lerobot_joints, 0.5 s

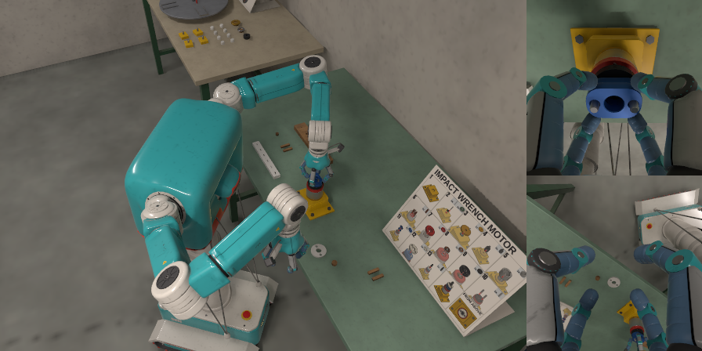R joints 104 78 -66 105 118 -108 -69, 398 -302 332, 0 0 -100, -56 83 0, 51, tips 0 -32 123, 33 0 123, 0 32 123, -33 0 123. L joints 90 57 -75 118 -82 86 75, 390 168 136, 0 1 -100, 100 -9 0, 45, tips 0 30 123, 30 0 124, 0 -29 123, -29 0 123. Torso joints 404. Base. Camera 539 -932 1329, -20 65 -73, 96 28 -2
{"right_j1.pos": 104.1, "right_j2.pos": 78.3, "right_j3.pos": -66.0, "right_j4.pos": 104.5, "right_j5.pos": 117.8, "right_j6.pos": -107.5, "right_j7.pos": -69.3, "right_grip.pos": 41, "right_thumb_x.pos": 0.0, "right_thumb_y.pos": -32.4, "right_thumb_z.pos": 123.1, "right_index_x.pos": 32.8, "right_index_y.pos": 0.0, "right_index_z.pos": 123.3, "right_middle_x.pos": 0.0, "right_middle_y.pos": 32.2, "right_middle_z.pos": 123.3, "right_ring_x.pos": -32.6, "right_ring_y.pos": 0.0, "right_ring_z.pos": 123.4, "left_j1.pos": 89.9, "left_j2.pos": 56.8, "left_j3.pos": -75.3, "left_j4.pos": 118.4, "left_j5.pos": -82.5, "left_j6.pos": 86.2, "left_j7.pos": 75.0, "left_grip.pos": 36, "left_thumb_x.pos": 0.0, "left_thumb_y.pos": 29.6, "left_thumb_z.pos": 123.0, "left_index_x.pos": 29.7, "left_index_y.pos": 0.0, "left_index_z.pos": 123.6, "left_middle_x.pos": 0.0, "left_middle_y.pos": -28.9, "left_middle_z.pos": 122.8, "left_ring_x.pos": -28.8, "left_ring_y.pos": 0.0, "left_ring_z.pos": 123.0, "t1.pos": 403.5, "forward.pos": 0.0, "left.pos": 0.0, "turn_left.pos": 0.0}

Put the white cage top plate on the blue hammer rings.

{"right_j1.pos": 104.1, "right_j2.pos": 78.3, "right_j3.pos": -66.0, "right_j4.pos": 104.5, "right_j5.pos": 117.8, "right_j6.pos": -107.5, "right_j7.pos": -69.3, "right_grip.pos": 41, "right_thumb_x.pos": 0.0, "right_thumb_y.pos": -32.4, "right_thumb_z.pos": 123.0, "right_index_x.pos": 32.1, "right_index_y.pos": 0.0, "right_index_z.pos": 123.3, "right_middle_x.pos": 0.0, "right_middle_y.pos": 31.9, "right_middle_z.pos": 123.2, "right_ring_x.pos": -32.3, "right_ring_y.pos": 0.0, "right_ring_z.pos": 123.4, "left_j1.pos": 89.8, "left_j2.pos": 56.8, "left_j3.pos": -75.3, "left_j4.pos": 118.4, "left_j5.pos": -82.6, "left_j6.pos": 86.1, "left_j7.pos": 75.1, "left_grip.pos": 45, "left_thumb_x.pos": 0.0, "left_thumb_y.pos": 35.6, "left_thumb_z.pos": 123.0, "left_index_x.pos": 35.4, "left_index_y.pos": 0.0, "left_index_z.pos": 122.6, "left_middle_x.pos": 0.0, "left_middle_y.pos": -35.0, "left_middle_z.pos": 122.7, "left_ring_x.pos": -35.8, "left_ring_y.pos": 0.0, "left_ring_z.pos": 123.0, "t1.pos": 403.5, "forward.pos": 0.0, "left.pos": 0.0, "turn_left.pos": 0.0}
